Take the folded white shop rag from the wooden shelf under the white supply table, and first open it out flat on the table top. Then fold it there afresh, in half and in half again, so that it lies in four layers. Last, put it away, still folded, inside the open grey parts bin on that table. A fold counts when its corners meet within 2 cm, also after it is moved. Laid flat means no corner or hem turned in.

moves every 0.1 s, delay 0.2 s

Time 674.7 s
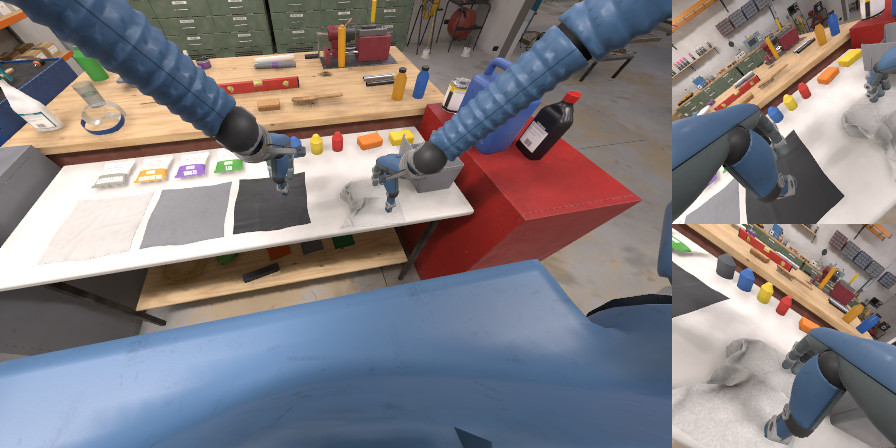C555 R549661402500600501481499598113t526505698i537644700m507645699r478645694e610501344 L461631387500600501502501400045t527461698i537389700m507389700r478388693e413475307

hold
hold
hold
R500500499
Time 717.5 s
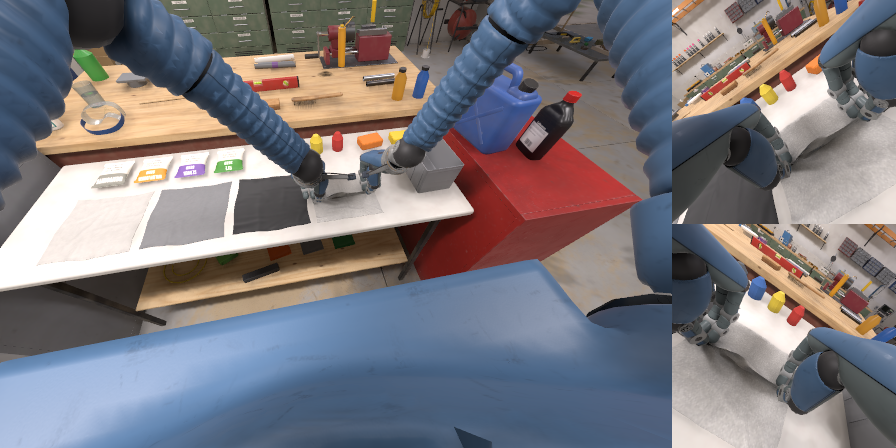C555 R535663410499600501474498597000t528569694i537591699m507590697r478590693e580497348 L485663399500600502515502401000t527431695i537411699m507411698r478412693e434509326

Rt499487504i500503501m500503502r500504500 Lt499512503i500495501m500496502r500493500
Rt499487503 Lt499511502i500495501m500496501
Rt500492502i501504501 Li500496501
Rt500492501i500505500m500504500r500504500 Lt500508501i500496500m500495500r500497500
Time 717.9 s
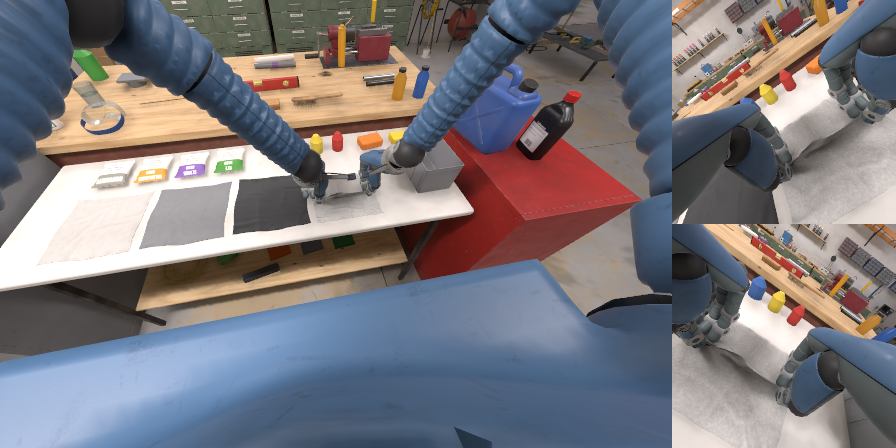C555 R535663410499600501474499597003t527563696i536591699m507593699r478593693e580497348 L485663399500600502515502401003t527438696i537409699m507408699r478408693e434509326

Rt500493501i500503500 Lt500507501m500496500r500497500
Rt500493501 Lt500507501i500497500
Rt500494501 Lt500506501
Rt500492501i500503500m500503500r500503500 Lt500508501i500497500m500497500r500497500
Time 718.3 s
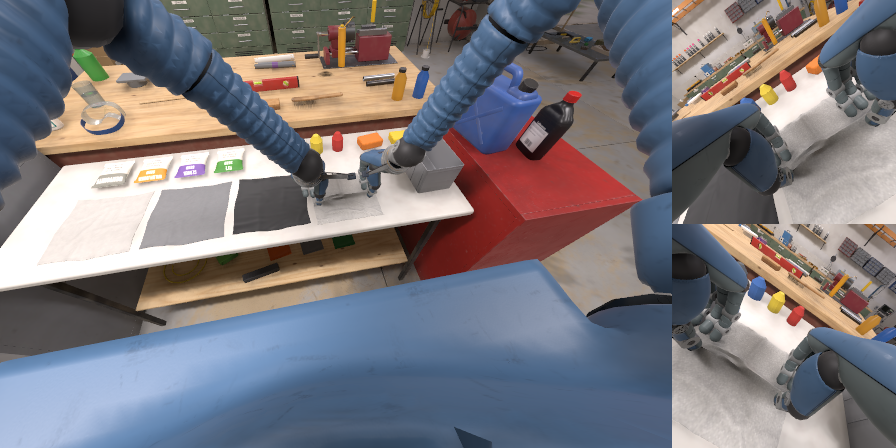C555 R535663410499600501474499597018t527553698i537597699m507597699r478598693e580496348 L485663399500600502515501401017t526446697i537404699m507403699r478403693e434509326

Lt500508501
Rt500491500i500505500m500505500r500505500 Lt501510501i500495500m500496500r500495500
Rt500492500 Lt501509501m500497500
hold
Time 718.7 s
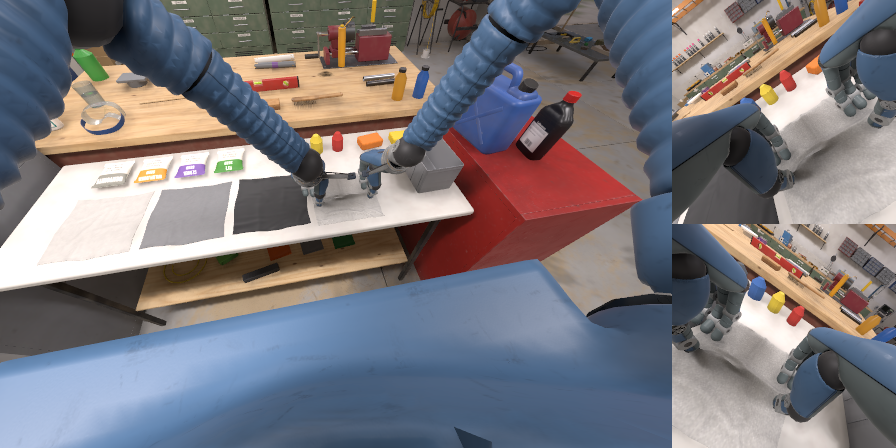C555 R535662410499600501474499597026t526548698i537600700m507600699r478600693e580496348 L485663399500600501515501401025t526452698i537401699m507400699r478400693e434509326

hold
Rt500495501i500503500m500503501r500503500 Lt500506500i500497500m500497500r500497500
hold
Rt500493501i500505500m500505500r500505500 Lt500508500i500495500m500495500r500495500
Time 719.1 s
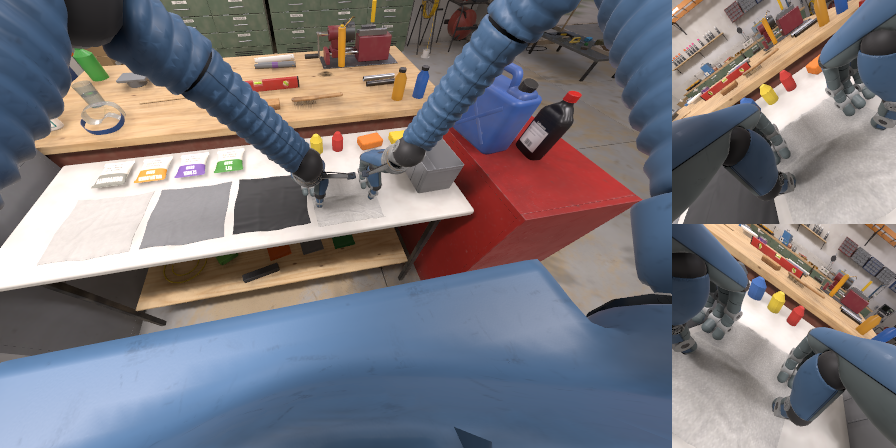C555 R535663410499600501474499597034t526543698i537602700m507603699r478603693e580496348 L485662399500600501515501401033t527456698i537397700m507397699r478397694e434508326

Ri500504500 Lm500496500r500496500
hold
hold
Rt500495500i500503500m500503500r500503500 Lt499504500i500497500m500497500r500497500
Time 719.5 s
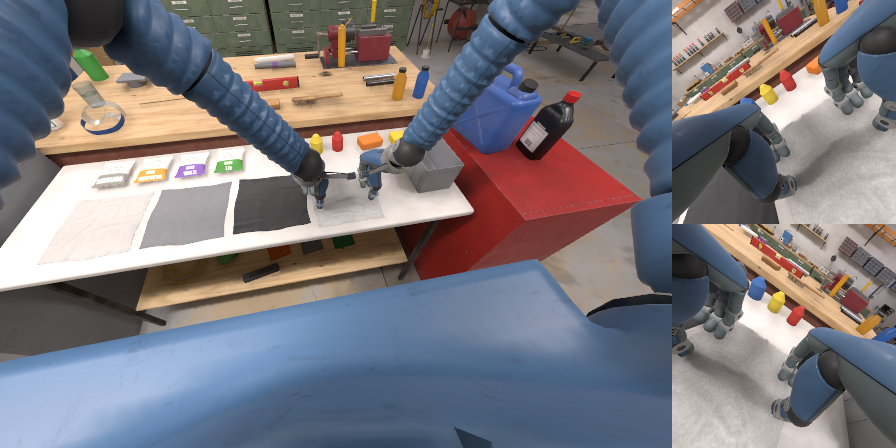C555 R535662410499600501474499597043t526539698i537608700m507608699r478609693e580496348 L485663399500600501515501401044t527462698i537392700m507392699r478391694e434508326

Rt500495500
Li500497500
hold
Rt500499500 Lt500498500i500501500m500501500r500506500
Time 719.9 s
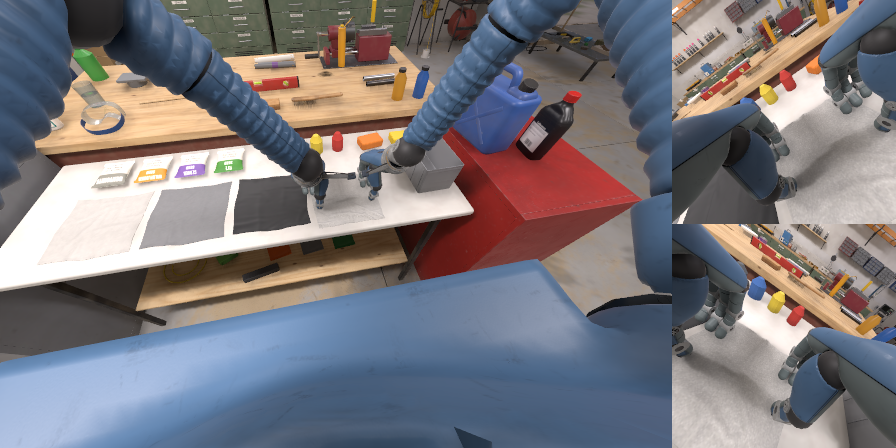C555 R535662410499600501474499597049t526536698i537611700m507611699r478611694e580496348 L485663399500600501515501401049t526464698i537390700m507389699r478388694e434508326

Lt500494500i500503500m500502500
Rt500497500i500503500m500503500r500503500 Lt501493499i500504499
Lt500495500i500501500m500500499r500499500
Lt500501500i500497500m500497500r500494500
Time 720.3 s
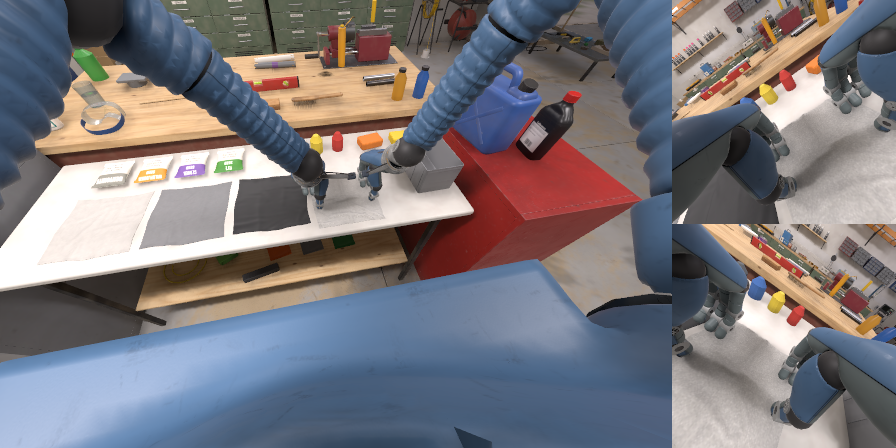C555 R535662410500600501474499597049t526536698i537611700m507611699r478612694e580496348 L486663399500600501515501401046t526462698i537391700m507390699r478394694e434508326

Rt501498500 Lt500505501i500494501m500495501r500492500
Lm500496501r500493500
Lt500505501
Lt500505501r500499500
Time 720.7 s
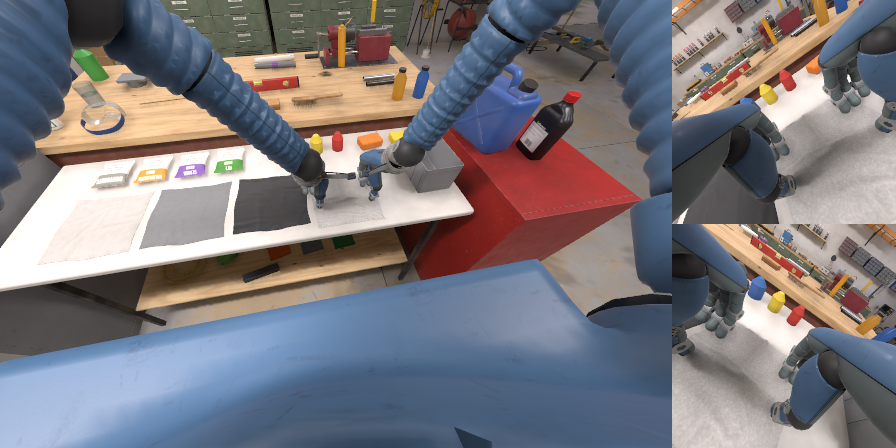C555 R535663410500600501474499597054t526534698i537614700m507614699r478615694e580496348 L486663399500600501515501401047t527461698i537388700m507387700r478387694e434509326

Rt500502500i500499500r500495500 Lt500505501
Rt500505500i500497500m500499500
Rt501506500 Lt500504500
R500499499m500498500r500498500 L499499498
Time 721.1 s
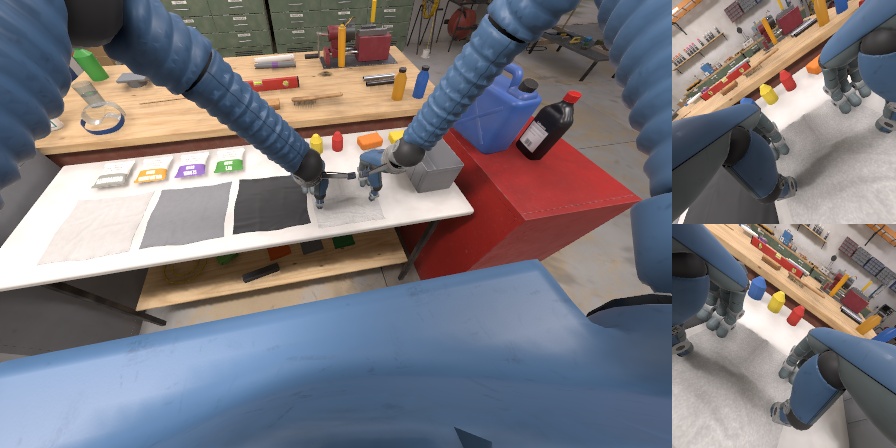C555 R535663410500600501474499597053t526534698i537613700m507614699r478612694e580496348 L485662399500600501515501401051t527464698i537387700m507386700r478385694e434508326

R500495499t500503500i500499500m500498500r500497500 L499495498t499504500
R500490499t500501500i500499500 L499490498
R499482499m500498500r500497500 L500482498t500501500
R498476499500499500500m500499500 L501476496t500498500i500499500r500499500
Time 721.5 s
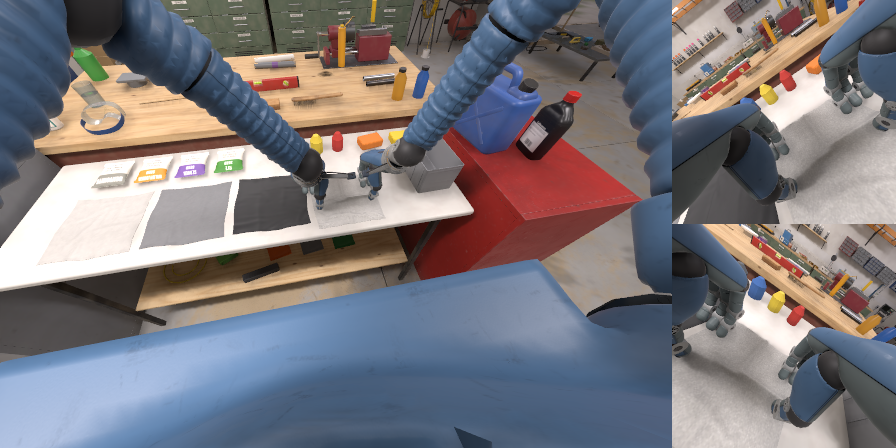C555 R535662410500600501474499597046t527540698i537611700m507612699r478608694e580496348 L485662399500600501515501401055t526467698i537387700m507386700r478385694e434508325

R496475502500495500500t500499500i500501500m500501500r500501500 L503476493500505500500
R493479506500489499500t500496500i500503500m500503500r500507500 L505479490499511500500i500498500m500499500
R491485510500484499500t500495500i500505500m500505500r500510500 L508486487499517501500
R489489514500480500500t500495500 L510490485499521500500t500501500m500498500r500499500
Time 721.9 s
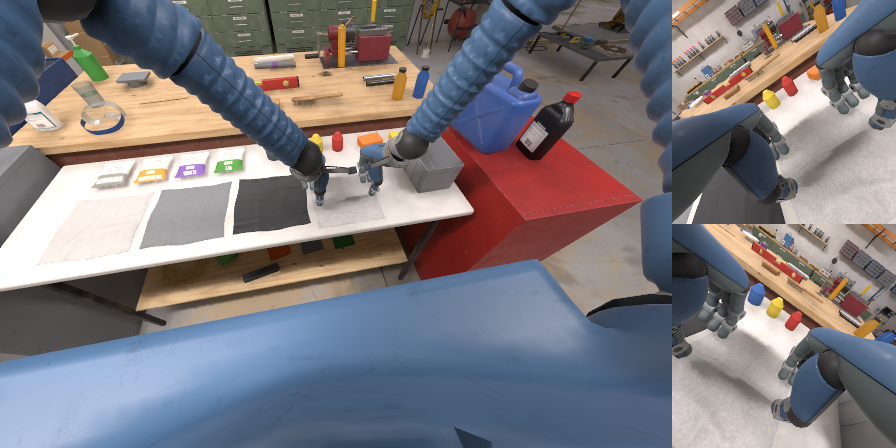C555 R535655410499600501472499596046t527539698i537611700m507611699r478607694e581491346 L486655398500600502512502401054t526466698i537386700m507386700r478384694e434503324

R489492516500479500500i500503500m500503500r500505500 L510493483499523500500
R489493516500478500500t500498500i500502500m500502500 L510493482500523500500i500499500r500498500
R488492516500478501500 L511493481500523500500m500499500r500499500e480501500
R488492515501478501500t500498500i500502500m500501500r500501500 L511494482499523499500t500501500i500498500m500499500r500499500
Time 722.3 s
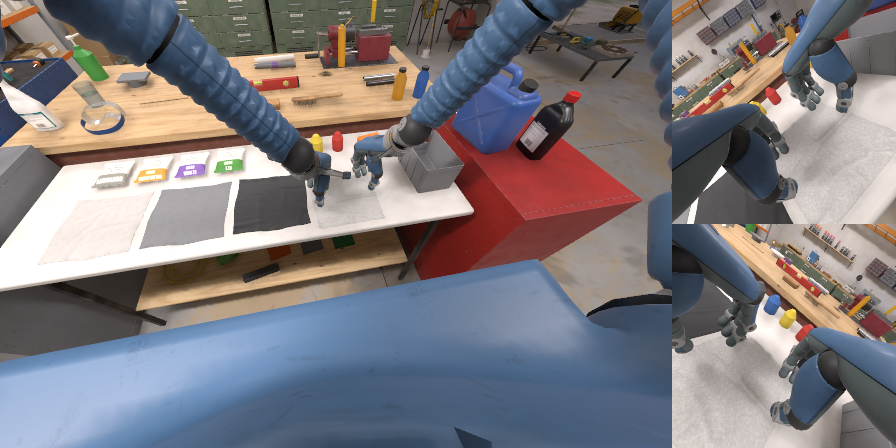C555 R531653415500600500451500587056t526534698i537615700m507616699r478617694e587491345 L490652394500600501489501401056t526466698i537384700m507384700r478383694e430498322

R488493514501478501500i500501500 L512495483499523499500r500499500
R487495513501478501500i500501500m500501500r500502500 L513496484499523499500t500502500m500499500
R486496513501478501500r500501500 L514497485499523500500r500499500
R485496512501478501500 L515497486499523500500
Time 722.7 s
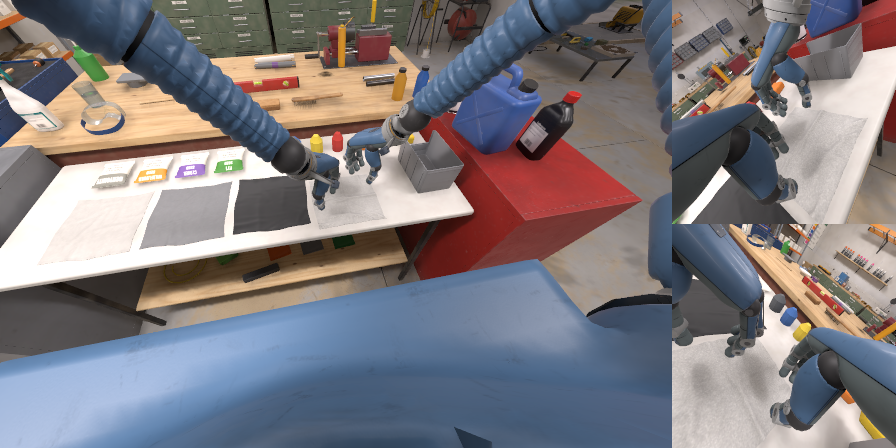C555 R528651419501600500432501573059t526533698i537617700m507617699r478618694e596498347 L493651389500600501465501406058t526467698i537383700m507383700r478382694e423498321

R485497510501478502500 L516498488499523499500
R484498508501478502500 L516498489500523499500
R484500507501478502500 L516500490500523499500
R482500506501478502500 L517501491500523499500
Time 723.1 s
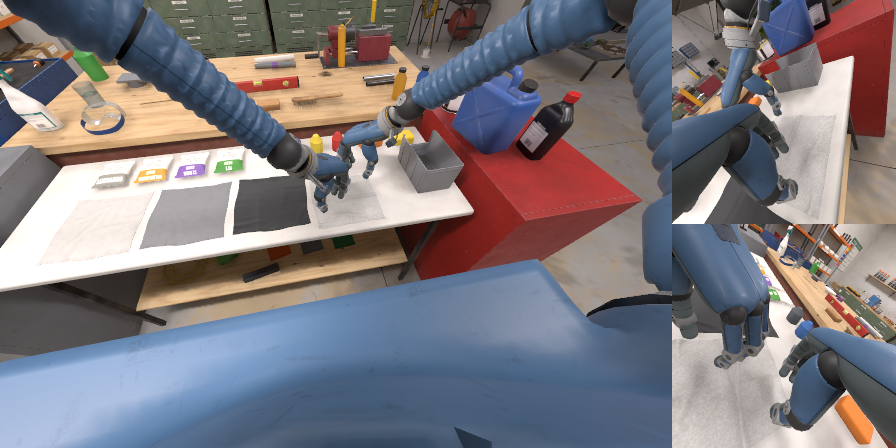C555 R523650424501600500415501552060t526532698i537618700m507618699r478619694e603509349 L499650384499600501441500419060t526468698i537382700m507382700r478381694e421498321

R482501505501478502500 L518502493500523499500
R481502504501478502500 L519502493500523499500
R480503503501478501500 L519502494500522499500
R479503503500478501500 L519502494500522499500
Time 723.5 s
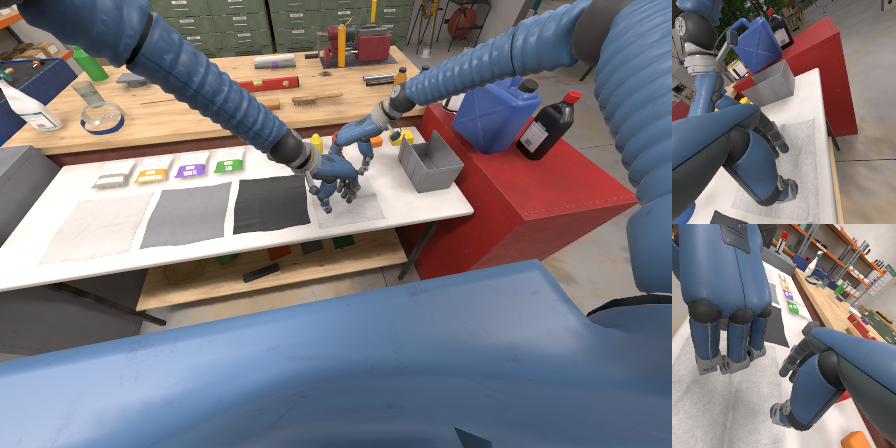C555 R516651426500600500403500525060t526532698i537618700m507618699r478619694e605522351 L505651381500600500419500441060t526468698i537382700m507382700r478381694e420500322

R479502502500477501500 L520503494500522499500
R479502502500478501500 L520503494501522499500
R483502501501481500500 L517502495501519499500
R486502501501486500500 L512501496501515499500e512518506
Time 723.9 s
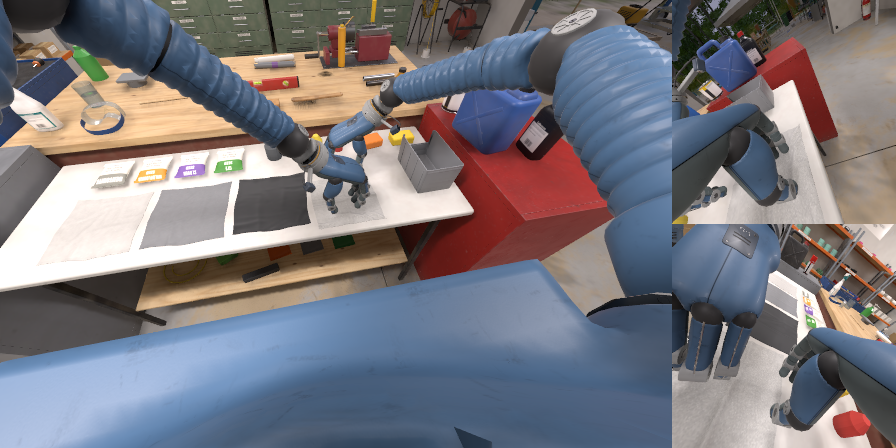C555 R510652428499600500400499498060t526532698i537618700m507618699r478619694e597534355 L512653380500600500406500465060t526468698i537382700m507382700r478381694e424505324

R491500499501492500500 L507500497e511514505
L503499498500504499500e506510503
Le503510503
hold
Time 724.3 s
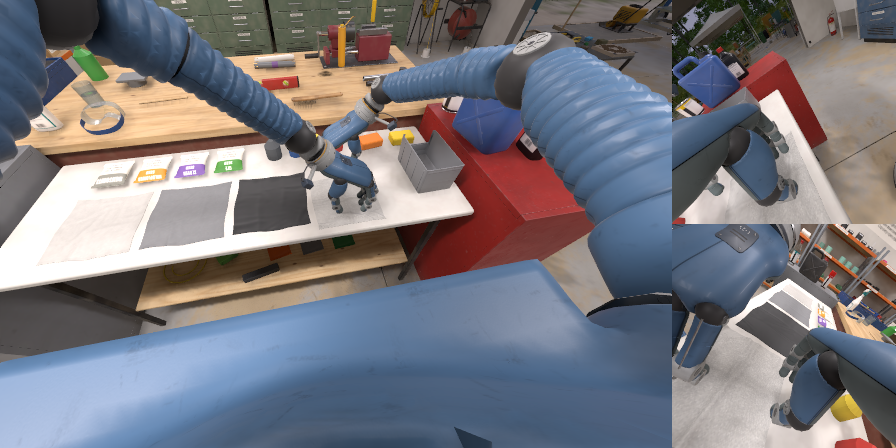C555 R506654428498600500402498481060t526532698i537618700m507618699r478619694e588541356 L517653379501600501402501481060t526468698i537382700m507382700r478381694e427509325

hold
hold
hold
hold
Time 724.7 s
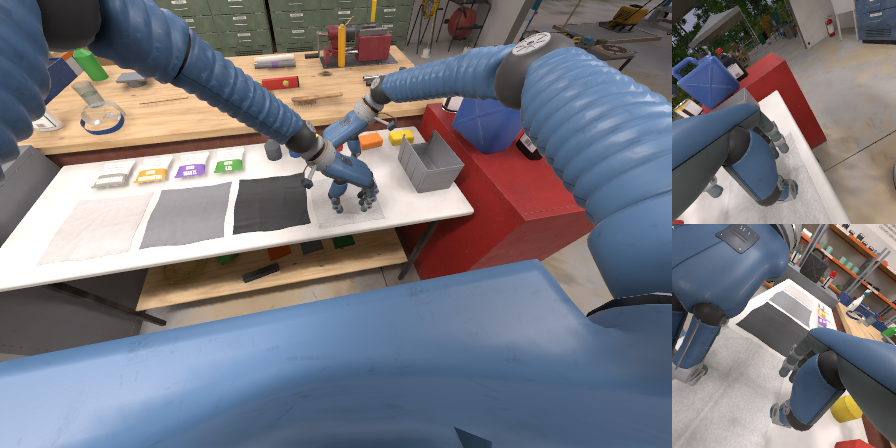C555 R506653429498600500402498481060t526532698i537618700m507618699r478619694e587541356 L517653379501600500402501481060t526468698i537382700m507382700r478381694e427509325

L501498498
hold
hold
hold
